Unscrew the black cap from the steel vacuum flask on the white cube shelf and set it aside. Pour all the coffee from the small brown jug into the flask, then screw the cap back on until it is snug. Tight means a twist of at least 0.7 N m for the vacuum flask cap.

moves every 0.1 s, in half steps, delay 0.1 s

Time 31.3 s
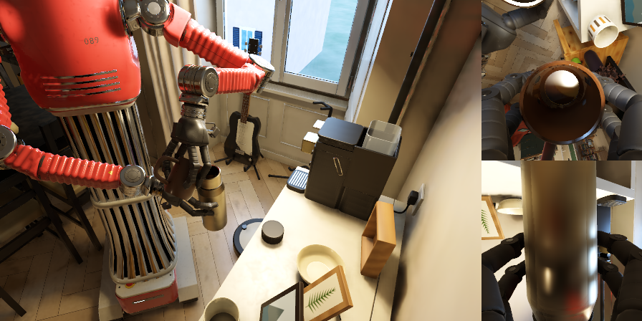C539 R477667406594534505494500600072t518455646i518543646m482542646r482456646e345616401 L465626381485589457569478431051t519534646i518467646m482465646r482536646e509597474

R499502502 L574522482533542472500
L576538483531544471500
R499496502 L571548485527542470500
L569562484524540467500
L566570485520540465500
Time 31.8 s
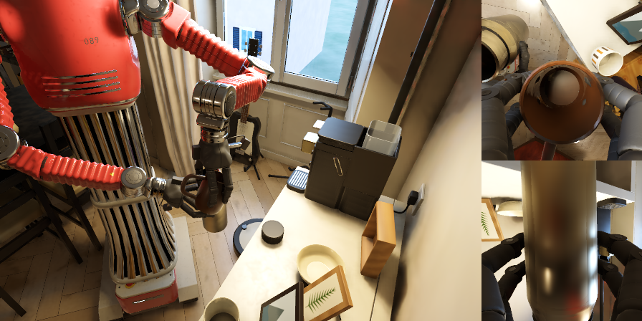C539 R477668406594534505494500600072t518455646i518543646m482542646r482456646e345616401 L485636377499599488533489406051t519534646i518467646m482465646r482536646e507593460

L563576488516538465500
L558580489513534467500
L556584490510532470500
L551586490507532473500
L550590492504532478500
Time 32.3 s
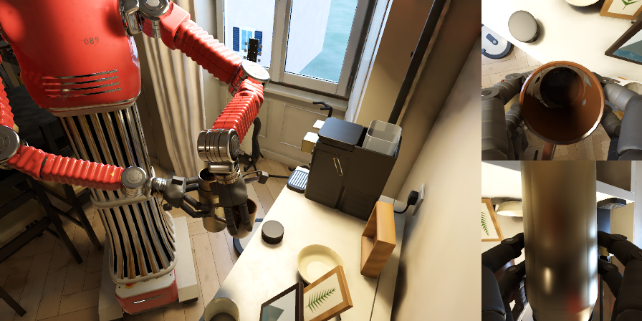C539 R477668406594534505494500600072t518455646i518543646m482542646r482456646e345616401 L501658374526597499500499400051t519534646i518467646m482465646r482536646e502596455

L548592493502530484500
L542592493499524491500
L534590496498520495500
L520582497498514499500
L511570500498508499500
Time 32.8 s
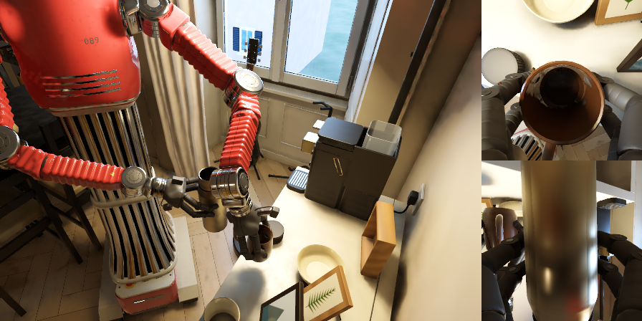C539 R477668406594534505494500600072t518455646i518543646m482542646r482456646e345616401 L513682372535594494477503403051t519534646i518467646m482465646r482536646e498603453

L502554501
L499538502t500474492i500537487m500538487r500462487
L497518501t500490498i500515497m500515497r500485497
L499508502t500501500i500500501m500500501r500500501
Li500499500m500499500r500501500
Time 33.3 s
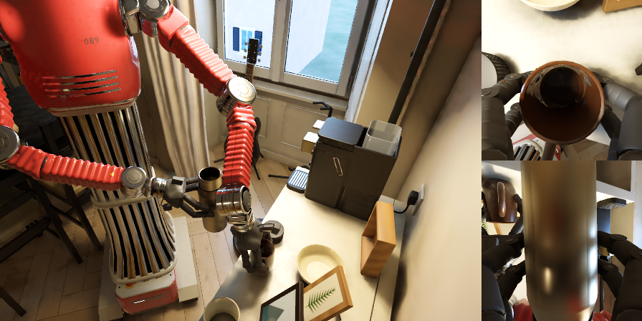C539 R477668406594534505494500600072t518455646i518543646m482542646r482456646e345616401 L514693371535594493475502403053t519534646i518466646m482464646r482536646e494606451

Lt500501500
Lm500500499
Lt500502500i500499500m500499500r500502500
Lt499506500i500493500m500495500r500506500
Lt499511500i500488500m500490500r500511500
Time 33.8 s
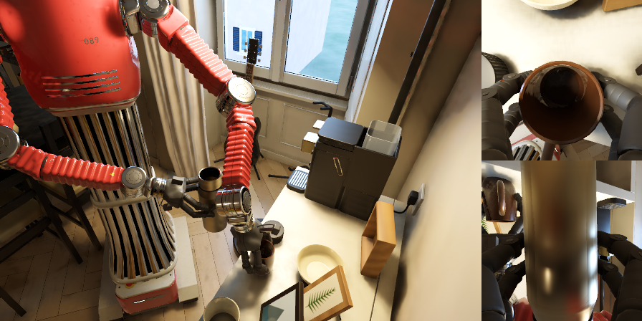C539 R477668406594534505494500600072t518455646i518543646m482542646r482456646e345616401 L514693371535594493475502403058t519537646i518463646m482461646r482539647e494606451

Lt500512501i500487500m500489500r500511500
Lt500511501i500489500m500489500r500511500
Li500493500r500506500
hold
hold
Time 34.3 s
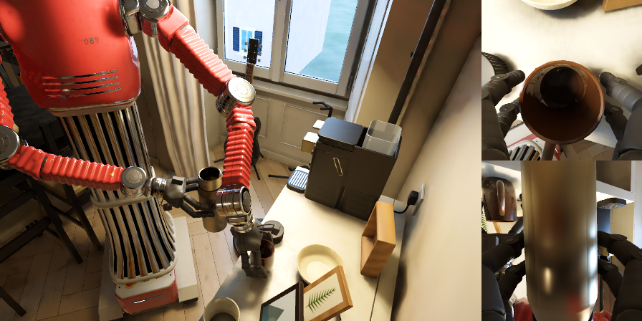C539 R477668406594534505494500600072t518455646i518543646m482542646r482456646e345616401 L514694371535594493475502403089t518553647i518448647m482448647r482553647e494606451

L497490503
Ri500453488m500456485r500547486 L492478503
L488458504
L485436505
L485416505
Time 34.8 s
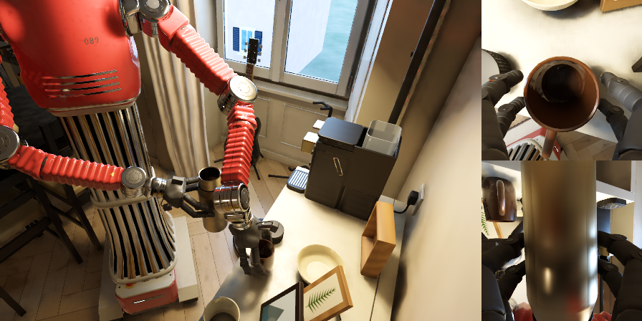C539 R477668406594534505494500600072t518455646i518543646m482542646r482456646e345616401 L512688372535594493475502403090t518553647i518447647m482447647r482553647e497604454

L484402507499500502500
L489406511499498504500
L499418519500494506500t500496500i500502500m500502500r500498500
L514452536501484513500
L529488552503476520500t500491500i500510501m500510501r500490501
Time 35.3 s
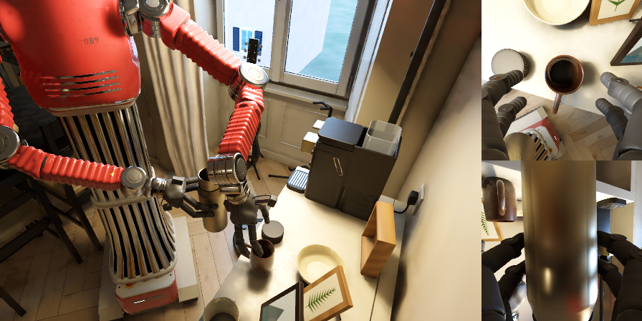C539 R477668406594534505494500600072t518455646i518543646m482542646r482456646e345616401 L510666375532595493478500402087t518551647i518448647m482448647r482552647e505596460

L542524568502468527500t500499500i500502500m500503500r500498500
L551542576501464530500t500498500i500507500m500507500r500493500
L551548578499464530500t500503500i500498500m500498500r500502500
L545542570500468528500m500497500r500502500
L535532553501476520500
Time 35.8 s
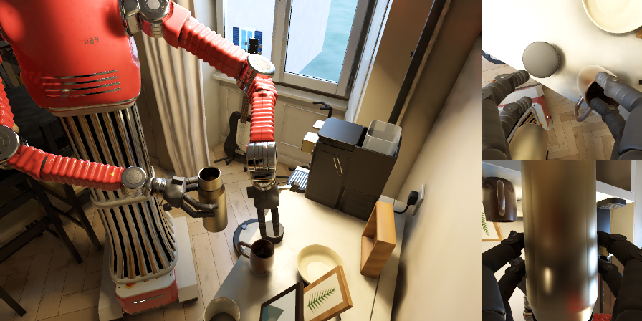C539 R477668406594534505494500600072t518455646i518543646m482542646r482456646e345616401 L521675393508600500508499400079t518548647i518453647m482453647r482547647e510595474

L523520535501484513500
L512508520500492506500
hold
hold
hold
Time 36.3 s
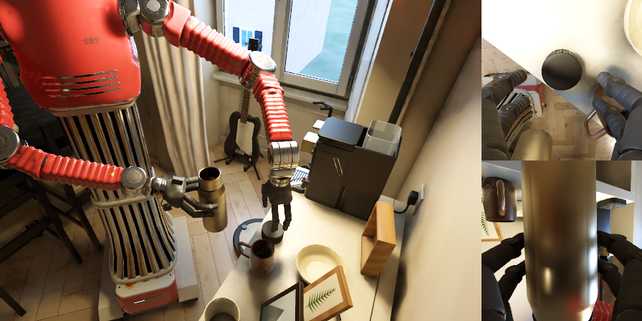C539 R477668406594534505494500600072t518455646i518543646m482542646r482456646e345616401 L525679399500600500518500402082t518549647i518451647m482451647r482549647e511595476

hold
hold
L499508502
L499520502
L499540502
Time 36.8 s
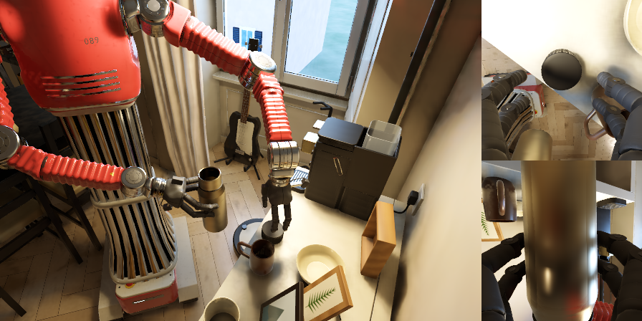C539 R477668406594534505494500600072t518455646i518543646m482542646r482456646e345616401 L525680399500600500518500402082t518549647i518451647m482451647r482549647e510596476

L499554502t500498500i500500499m500501500r500499500
L501564503t500494500i500504500m500504500r500496500
L501560503t500495500i500504500
L499548502i500505500m500505500r500496500
L499534502i500505500m500505500r500496500
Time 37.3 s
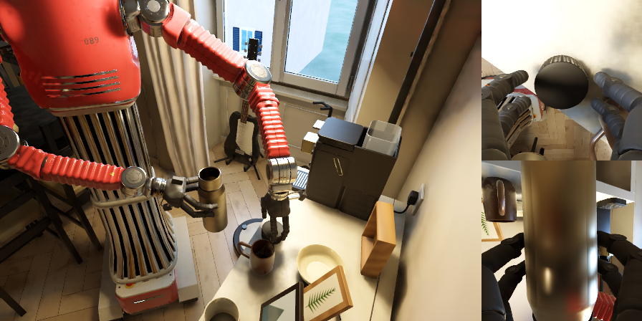C539 R477668406594534505494500600072t518455646i518543646m482542646r482456646e345616401 L525695399500600501518501402074t518544647i518454647m482454647r482546647e505603471

L499520502t500499500i500505500m500505500r500496500
L500510500t500497500i500505500m500505500r500496500
Lt500496500i500505500m500505500r500495500
Lt500495500i500505500m500505500r500495500
L499496502t500495500i500505500m500505500r500495500
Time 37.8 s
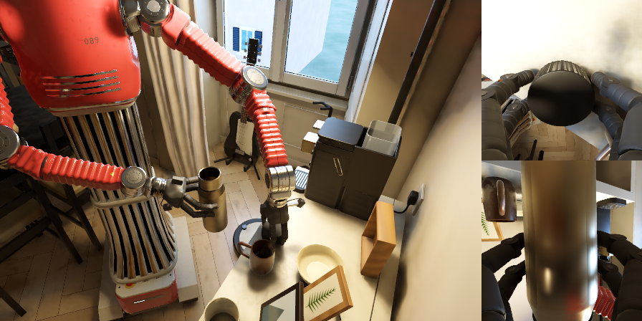C539 R477668406594534505494500600072t518455646i518543646m482542646r482456646e345616401 L525700399500600500518500402063t518541647i518461647m482461647r482540647e504605470

Lt500495500i500505500m500505500r500500499
Lt500499500i500501500m500501500r500499500
Lt500488497i500518496m500518496r500481496
L499494502t500475493i500534489m500534489r500464489
L499486502t500467489i500545482m500545482r500454482
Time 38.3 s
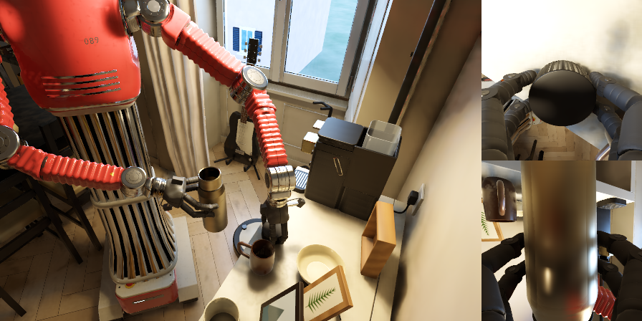C539 R477668406594534505494500600072t518455646i518543646m482542646r482456646e345616401 L525700399500600500518500402056t519537646i518464646m482464646r482537646e504604470

L499472502t500469490
L497450501500498500500r500456483
L495428502500496500500
L486412503500488500500
L477402504499480502500
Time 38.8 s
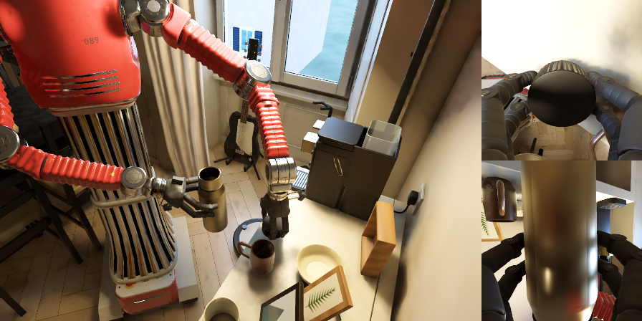C539 R477668406594534505494500600072t518455646i518543646m482542646r482456646e345616401 L525688399500600500520500402054t519535646i518465646m482465646r482536646e509598475

L465398506499470502500
L458392507502462501500
L453394509502458501500
L452394507500458500500
L452392507499456502500
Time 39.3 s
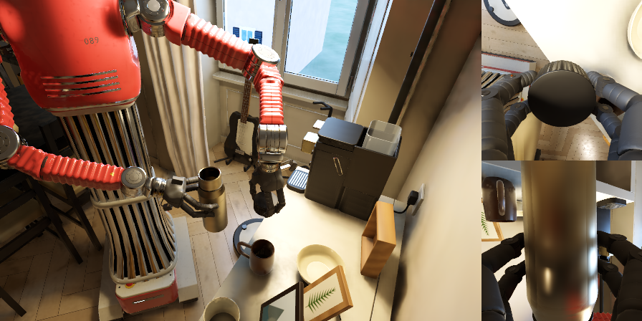C539 R477668406594534505494500600072t518455646i518543646m482542646r482456646e345616401 L515661401500600500549500413054t519535646i518465646m482465646r482536646e515588482

L451394509501456503500
L450400508501458503500
L446404506502456501500
L434422508502452501500
L422444512500450500500
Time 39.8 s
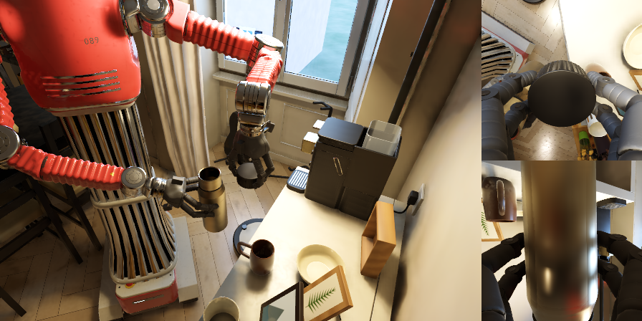C539 R477668406594534505494500600072t518455646i518543646m482542646r482456646e345616401 L501635402500600500579500439054t519535646i518465646m482465646r482536646e517582483

L411470514500450500500
L406488514499450502500
L420504511501458503500
L442510509501470503500
L468510505500484500500
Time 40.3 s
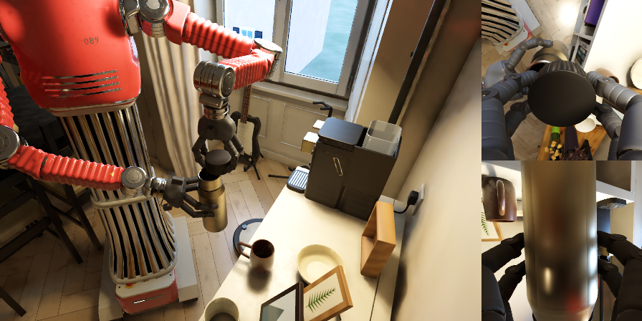C539 R477668406594534505494500600072t518455646i518543646m482542646r482456646e345616401 L480631406500600500597500476054t519535646i518465646m482465646r482536646e515587478

L488508504500494500500
L497504503
L499500502
Li501544482m501544482r501457484
hold
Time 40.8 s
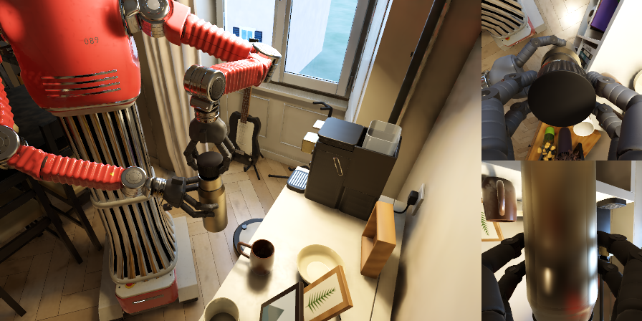C539 R477668406594534505494500600072t518455646i518543646m482542646r482456646e345616401 L477633406500600500598500481054t519535646i518465646m482465646r482536646e514588478

hold
R497496501499500502500 L497502501
L496506500500496500500
R496496500500500504500 L496514500500488500500
R496496500500500504500 L495520502500478500500
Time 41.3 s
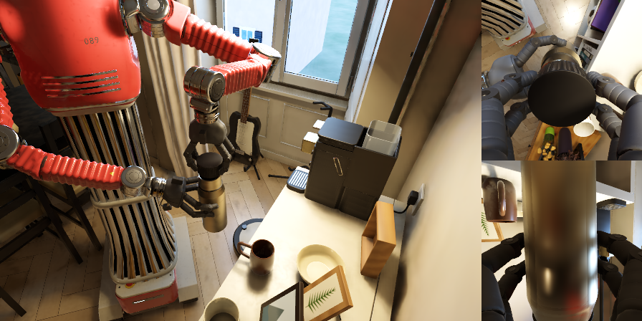C539 R476668406593535505494500600072t518455646i518543646m482542646r482456646e346615400 L476634406500600500599500483054t519535646i518465646m482465646r482536646e514589478

R497494501 L497522503500466500500i501544482m501544483r501457484
R497496503499500502500 L499524502500458500500i501544482m501544483r501457484
L499524502500454500500i501544482m501544482r501457484
L501526503500454500500i501544483m501544483r501457484
R501486503i500454485m500455486 L503530503501454498500t499470490i501543483m501543483r501457484
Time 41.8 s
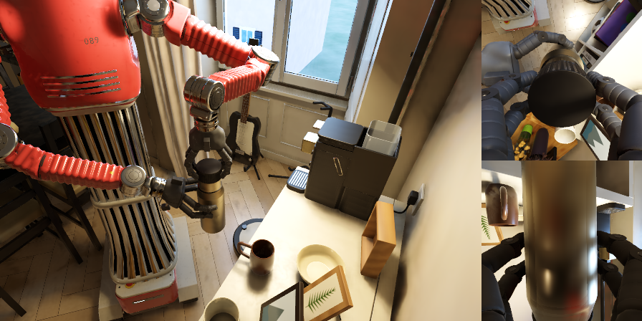C539 R476670406592538505494499600072t519455646i518543647m482542646r482456646e346614399 L476640405498600499599502516054t519535646i518465646m482465645r482536646e513592479

L503532503501464496500i501543483m501543484r501457484
L499516502501494498500i501543482m501543483r501456483
R497496501500500500500 L499504502501528498500i502543482m502543483r502456483
L499500502498564499500i502543482m502543483r502456483
L499500502498590499500i502544482m502543483r502457483
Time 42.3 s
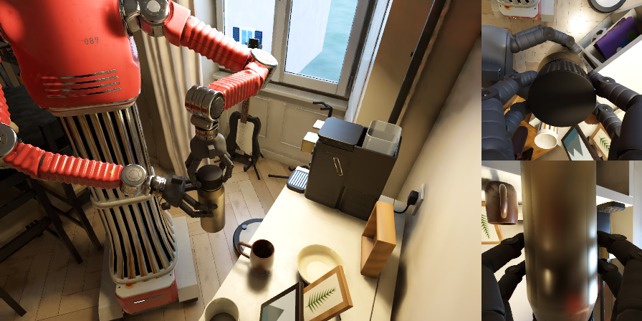C539 R476668406592538505494500600072t518455646i518543646m482542646r482456646e346613398 L476645406500600500598500521054t519535646i518465646m482465646r482536646e512593479

L501498503500604500500i502543482m502543483r502457483
L499498502500604500500i502543483m502543483r502456484
L499498502500604500500i502543483m502543484r502456484
L499500502500604500500i502544482m502543483r502456483
L499500502500604500500i502543482m502543483r502456483
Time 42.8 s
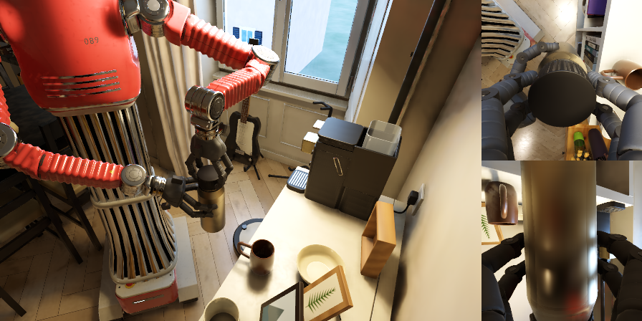C539 R476668406592538505494499600072t518455646i518543646m482542646r482456646e346613398 L476645406500600500576500435054t519535646i518465646m482465646r482536646e513590479

L499500502500606500500i502544482m502543483r502457483
L499498502500606500500i502543482m502543483r502456483
L499498504499606502500i502543482m502543483r502456483
L499498504499604502500i502543482m502543483r502456483
L499500502500604500500i502543483m502543483r502456484
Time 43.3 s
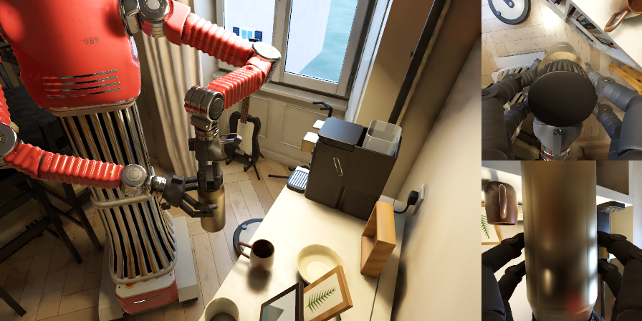C539 R476668406592538506494499600072t518455646i518543646m482542646r482456646e346613398 L476645406500600500493500400054t519535646i518465646m482465646r482536646e514587478

L499500502500606500500i502543483m502543483r502456484
L499500502500604500500i502543482m502543483r502456483
L499498502500606500500i502543483m502543483r502456484
L499498502500604500500i502543483m502543483r502456484
L499500502502606501500i502543482m502543483r502456483
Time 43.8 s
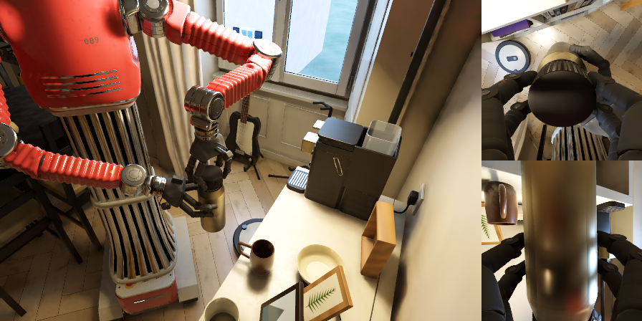C539 R476668406592538506494499600072t518455646i518543646m482542646r482456646e346613398 L476645406500600500415500448054t519535646i518465646m482465646r482536646e515585478

L499500502500604500500i502543482m502543483r502456483
L499500502500604500500i502543483m502543483r502456484
L501498503500604500500i502543483m502543483r502456484
L501498503500600500500i502543482m502543483r502456483
L499500502501598498500i502543482m502543483r502456483
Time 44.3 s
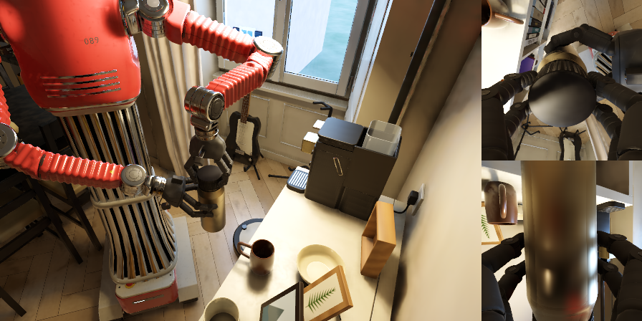C539 R476668406593538505494499600072t518455646i518543646m482542646r482456646e346613398 L476646406500600500407500538054t519535646i518465646m482465646r482536646e516583478

L499500502501588498500i502543482m502543483r502456483
L499500502500578500500i502543483m502543483r502456484
L501498503500568500500i502543483m502543483r502456484
L501498503500562500500i502544482m502543483r502456483
L499498504500552500500i502544482m502543483r503456483
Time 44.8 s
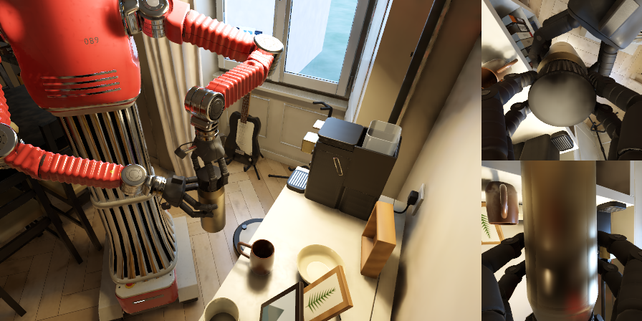C539 R476668406593538504496500600072t519455646i518543646m482543647r482456646e346613399 L476646406500600500454500589054t520535646i518465646m482465646r482536646e516582478

L499500504501544498500i503544482m503543483r503456483
L499498504501530498500i503544482m503543483r503456483
L499498502500518500500i503544482m503543483r503456483
L499498502i503544482m503543483r503456483
Li503544482m503543483r503456483
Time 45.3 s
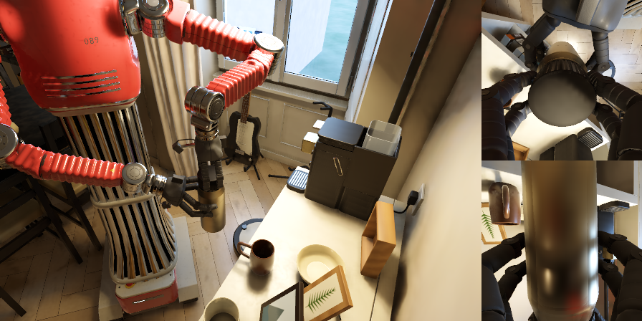C539 R476668406593538502498500600072t519456646i518544646m482543647r482457646e346614399 L476646406500600499475500597054t520535646i518465646m482465646r482536646e516582478

Li503544482m503543483r503456483
Lt498470490i503544482m503543483r503456483
R499496502t500523497i500463492m500464491r500535493 Li503544482m503543483r503456483
Rt500508500i500487499m500487499r500513500 Li503544482m503543483r503456483
R497496503t500499500i500500501m500501500r500500501 Li503544482m503543483r503456483
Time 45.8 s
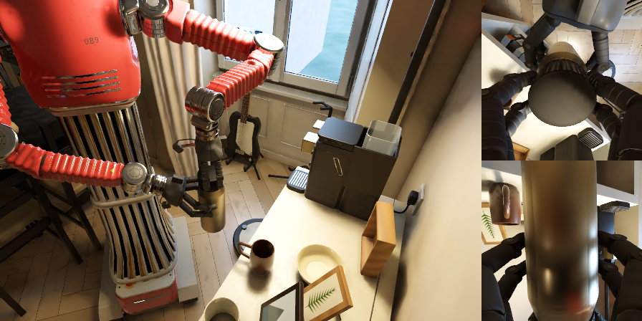C539 R476668406593538502498500600072t519456646i518544647m482543647r482457646e346614399 L476646406500600500475500597054t520535646i518465646m482465646r482536646e516582478

Ri500500499 Li503544482m503543483r503456483
Rt500499500r500500499 Li503543483m503543483r503456484
Ri500500499m500500499r500500499 Li503543483m503543483r503456484
Rt500498500i500502500m500502500r500498499 Li503543483m503543483r503456484
Rt500494500i500506501m500506500r500493500 Li503543482m503543483r503456483
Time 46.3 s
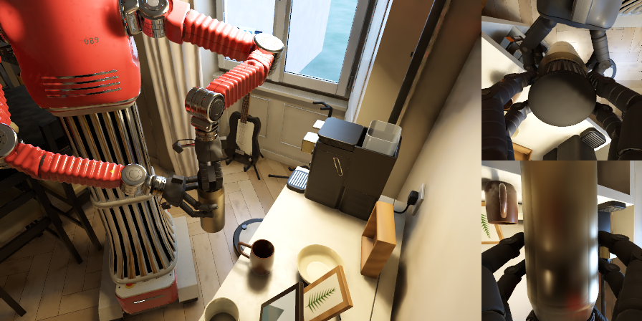C539 R476668406593537505495499600077t519453646i518546646m482546647r482454646e346613399 L476646406500600500478500598054t519535646i518465646m482465646r482536646e516582478

Rt500490500i500510500m500510500r500489500 Li503543482m503543483r504456483
Rt500490500i500511500m500511500r500489501 Li504543482m504543483r504456483
Rt500490500i500510499m500511499r500490500 Li504543482m504543483r504456483
Rt500493500i500508500m500508500r500493500 Li504543482m504543483r504456483
Li504543482m504543483r504456483
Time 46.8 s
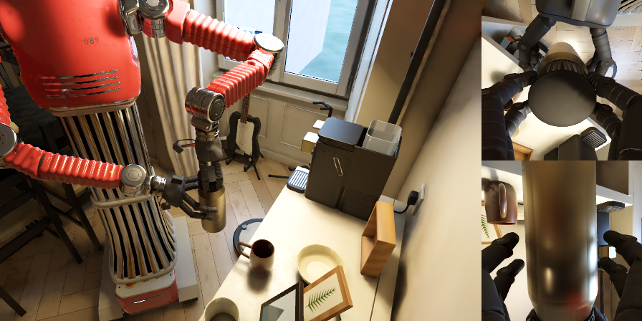C539 R476668406593537506494499600104t519439646i518560646m482560647r482440647e346613398 L476646406500600500479500598054t519535646i518465646m482465646r482536646e516582478

Ri500502500m500502500 Li504543482m504543483r504456483
Li504543482m504543483r504456483
Li504543482m504543483r504456483
Li504543482m504543483r504456483
Li504543482m504543483r504456483
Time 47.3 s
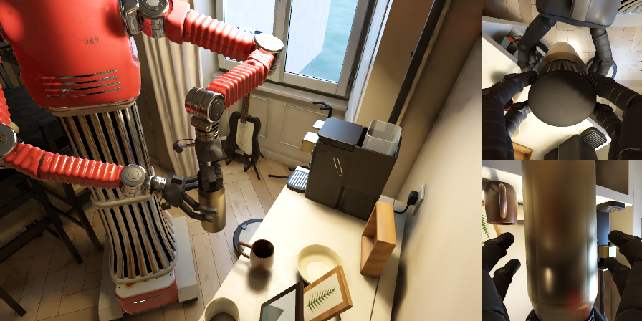C539 R476668406593537506494499600110t519437646i518563647m482563647r482437646e346613398 L476646406500600500479500598054t519535646i518465646m482465646r482536646e516582478

Li504543482m504543483r504456483
Li504543482m504543483r504456483
Li504543482m504543483r504456483
Li504543482m504543483r504456483
R496496500 Li504543482m504543483r504456483
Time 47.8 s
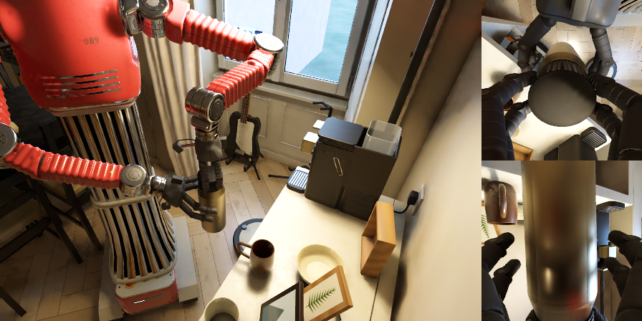C539 R476668406593537506494499600110t519437646i518563647m482563647r482437646e346613398 L476646406500600500479500598054t519535646i518465646m482465646r482536646e516582478

R485490500 L504490501i504543482m504543483r504456483
R470484499 L510486502i504543482m504543483r504456483
R449478497 L528480505500494500500i504543482m504543483r504456483
R432472497 L549476507500486500500i504543482m504543483r504456483
R423468498 L578478510501476498500i504543483m504543483r504456484
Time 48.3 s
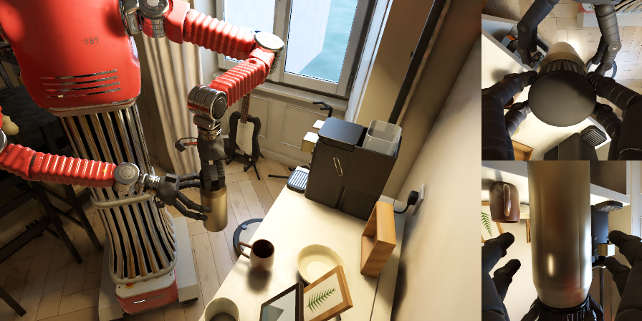C539 R468665405592538505494499600110t519437646i518563647m482563647r482437646e336611393 L480644406500600500476500597054t519535646i518465646m482465646r482536646e517579481

R425466498 L597480511501466498500i504543482m504543483r504456483
R441472498 L609486513498458499500i504543483m504543483r504456484
R461482500 L609492513498456499500t498470490i504543482m504543483r504456483
R480490501 L611496512500456500500i504543483m504543483r504456484
R492494499 L616496512500454500500i504543483m504543483r504456484
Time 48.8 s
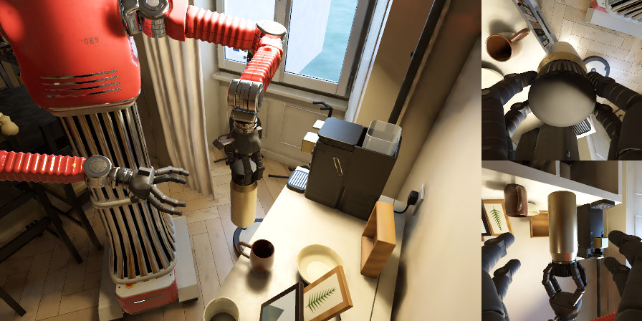C539 R453659405593538505494500600110t519437646i518563647m482563647r482437646e323607387 L507642409500600500445500583054t519536646i518465646m482465646r482536646e519573490

L611494512501454498500i504543483m504543483r504456484
L613494513499454497500i504543483m504543483r504456484
R499498502 L611494512499456497500i504543483m504543483r504456484
L611496512500456500500i504543483m504543483r504456484
L603500511500458500500i504543483m504543483r504456484
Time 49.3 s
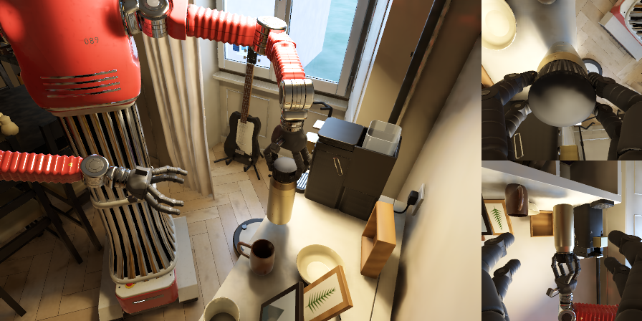C539 R453659404593538506494499600110t519437646i518563647m482563647r482437646e323607387 L537642412500600500416500554054t518536646i518465646m482465646r482536646e520572491

L591508508499462497500i504543483m504543483r504456484
L565522509499474497500i504543483m504543483r504456484
L539534505501484498500i504543483m504543483r504456484
L518538503501492498500i504543483m504543483r504456484
L504534501t499477494i503534489m503534489r503466490
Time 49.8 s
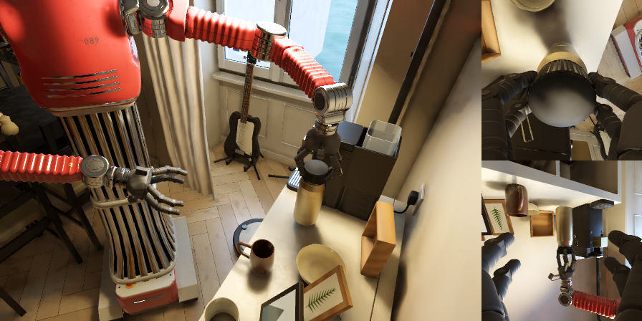C539 R453659404593538506494499600110t519437646i518563647m482563647r482437646e323607387 L555648413500600500405500531054t518536646i518465646m482465646r482536646e518576485

L499522502t500492499i501512498m501512498r501488498
L497508501t500501500i500500501m500500501r500500501
Li500499500m500499500r500501500
hold
Lt499500500i500500499m500500499
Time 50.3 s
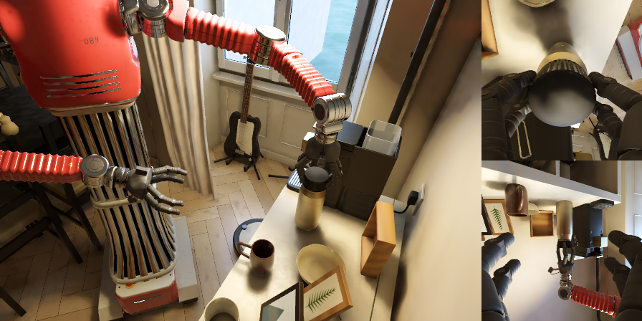C539 R453659404593537506494499600110t519437646i518563647m482563647r482437646e323607387 L555653413501600500405501531059t519538646i518463647m482462647r482538647e518577485

Lt500502500i500498500m500498500r500502500
Lt500507500i500493500m500494500r500506500
L499498502t500511500i500489500m500489500r500511500
Lt500511500i500488500m500485500r500512500
Lt500510500i500489500m500487500r500511500
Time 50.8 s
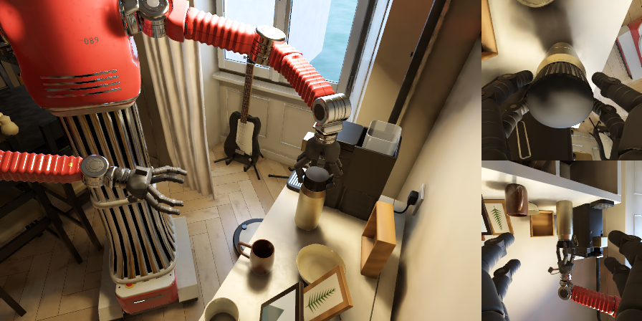C539 R453659404593537506494499600110t519437646i518563647m482563647r482437646e323607387 L555653413501600500405501531076t518547646i518455646m482454646r482546647e518577485

Lm500493500
Lm500498500
hold
L499496502
L499488502
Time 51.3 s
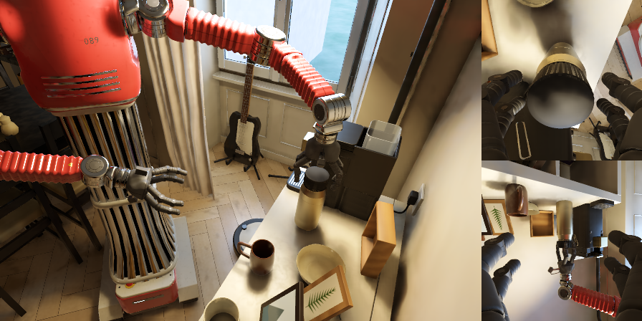C539 R453659404593537506494499600110t519437646i518563647m482563647r482437646e323607387 L555653413501600500405501531092t518554646i518446646m482445646r482554647e518577485

L499476502
L494458504
L486444509
L472434521
L460436529
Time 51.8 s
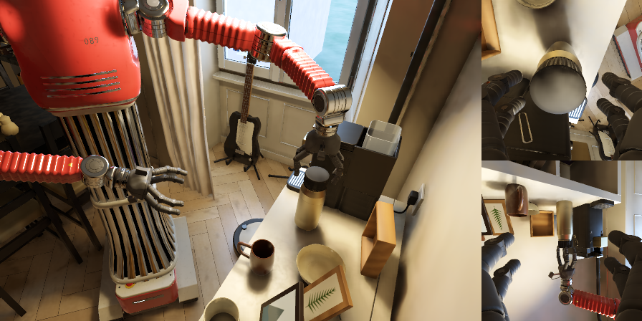C539 R453659404593537506494499600110t519437646i518563647m482563647r482437646e323607387 L553644414501600500405501531092t518554646i518446646m482445646r482554647e519572490

L458448531
L464466525
L477480515
hold
L499496502
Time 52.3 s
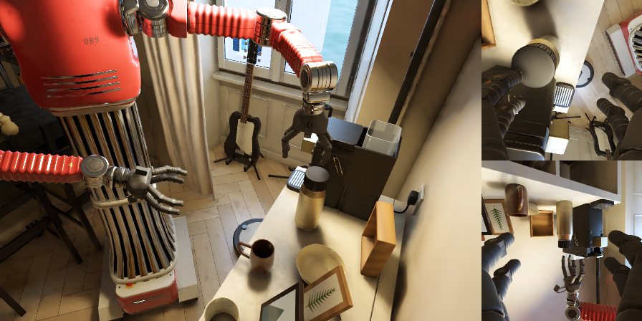C539 R453659404593537506494499600110t519437646i518563647m482563647r482437646e323607387 L545634420501600500405501531092t518554646i518446646m482445646r482554647e520567498

hold
hold
hold
hold
hold
